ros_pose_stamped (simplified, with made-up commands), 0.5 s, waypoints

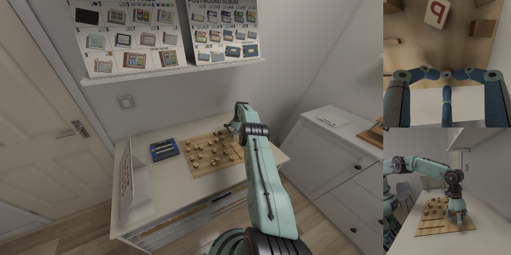R 590 -404 25, 3 -2 -100, 81 -58 4, 30, tips 0 -23 133, 20 12 132, -20 11 132. Base. Camera 47 177 722, 70 -29 -65, -39 -92 0
pose: {position: {x: 0.5902, y: -0.4041, z: 0.0248}, orientation: {x: 0.890, y: 0.456, z: 0.010, w: 0.017}}
gripper: {position: 0.0303}
thumb: {thumb_x: 0.0000, thumb_y: -0.0234, thumb_z: 0.1329}
index: {index_x: 0.0199, index_y: 0.0117, index_z: 0.1325}
middle: {middle_x: -0.0200, middle_y: 0.0115, middle_z: 0.1324}
base: {forward: 0.0000, left: 0.0000, turn_left: 0.000}

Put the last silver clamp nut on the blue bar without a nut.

pose: {position: {x: 0.5901, y: -0.4038, z: 0.0084}, orientation: {x: 0.888, y: 0.459, z: 0.014, w: 0.020}}
gripper: {position: 0.0295}
thumb: {thumb_x: 0.0000, thumb_y: -0.0241, thumb_z: 0.1331}
index: {index_x: 0.0203, index_y: 0.0115, index_z: 0.1327}
middle: {middle_x: -0.0207, middle_y: 0.0116, middle_z: 0.1326}
base: {forward: -0.0004, left: 0.0000, turn_left: 0.000}
